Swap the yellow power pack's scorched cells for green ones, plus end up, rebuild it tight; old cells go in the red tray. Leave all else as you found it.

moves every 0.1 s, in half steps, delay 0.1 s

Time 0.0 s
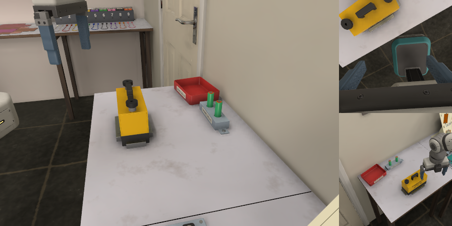C529 R448536381501600500481500402110e369431362

hold
B504500500
B513500500
B524500500
B534500500
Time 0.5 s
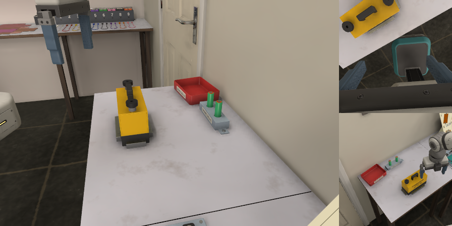C529 R452536380501600500481500402110e374431361

B541500499
B543500499
B540500499
B534500499
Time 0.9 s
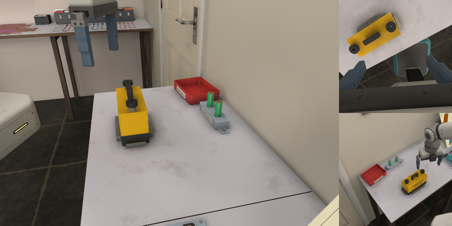C529 R469536377501600500481500402110e390431358

B524500499
hold
hold
hold
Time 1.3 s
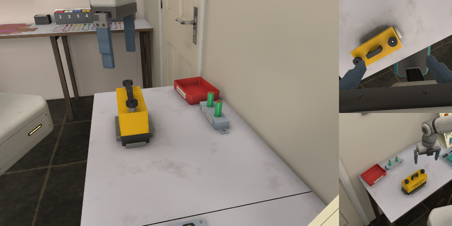C529 R474536375501600500481500402110e396431357

hold
hold
hold
hold
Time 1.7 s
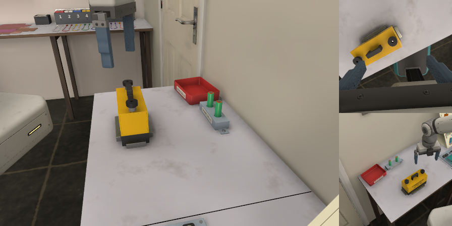C529 R475536375501600500481500402110e396431357

hold
R503506501500518500460 B500500500
R503514501500542500460
R507526501498572501460
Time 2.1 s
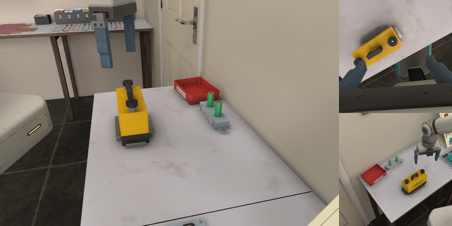C529 R475538376501600500468500405099e397431357

R508536503498596501460
R511540504500610500460
R511540504500614500460
R510540502500614500500
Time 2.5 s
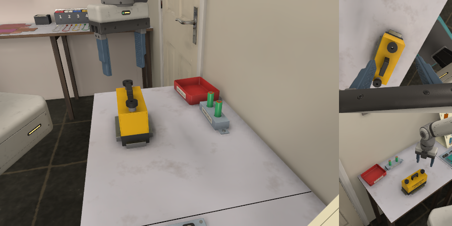C529 R477545376500600500413500450063e404432359

R508540503500610500500
R508532503499588498500
R505520502499562498500
R503510501500532500500
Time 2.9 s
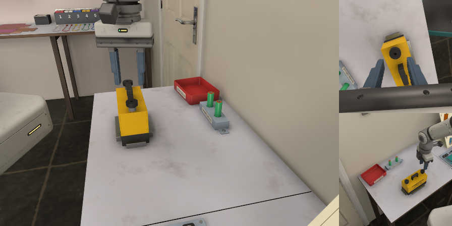C529 R479552377500600500401500511041e409433360

hold
hold
hold
R500510500
R500524500
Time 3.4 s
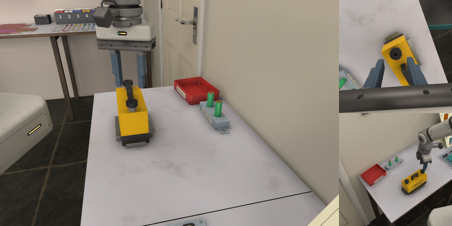C529 R479552377500600500401500516041e411434360

R500540500
R498548501
R498546501
R500534500
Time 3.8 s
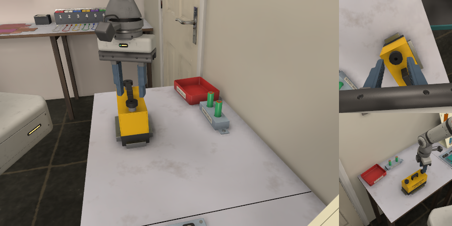C529 R479561377499600500401499516041e417436362

R500518500
hold
hold
R500500500500500500460
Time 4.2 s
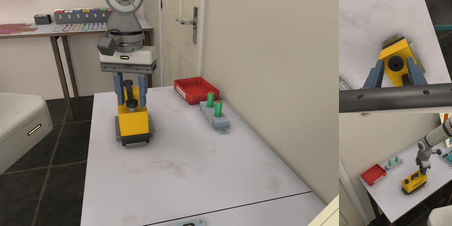C529 R479564377500600500401500516041e418436362

hold
hold
hold
hold
R500498500
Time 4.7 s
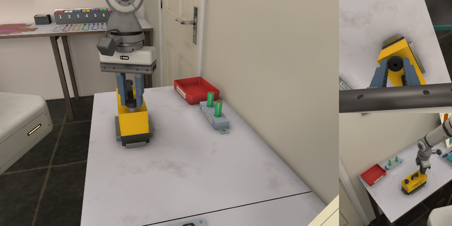C529 R478564377500600500401500516025e419436362

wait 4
R502496499
hold
hold
hold
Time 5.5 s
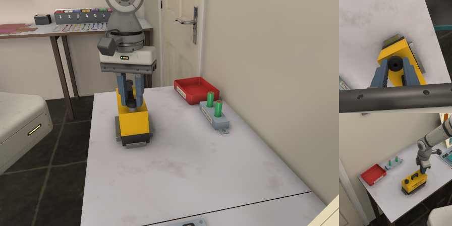C529 R479564377499600500401499515025e419437362

R500496500500474500500
R500496500500446500500
R500496500502416499500
R500496500502398499500
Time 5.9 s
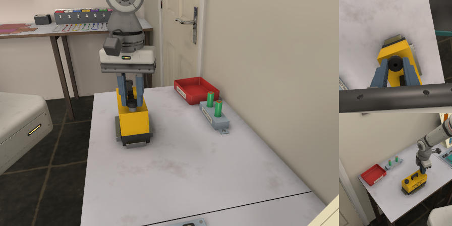C529 R479564377500600500400500491025e419436362

R500496500502388499500
R500496500502388499500
R500496500503388501500
R500496500503386501500
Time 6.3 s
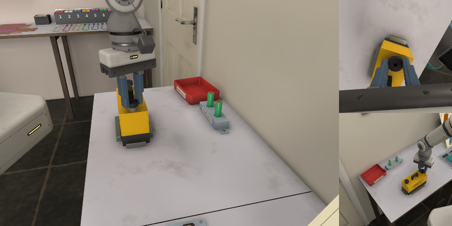C529 R479564377500600500435500424025e418436362

R500496500503386501500
R500496500502386499500
R501496502502388499500
R501496502503388501500
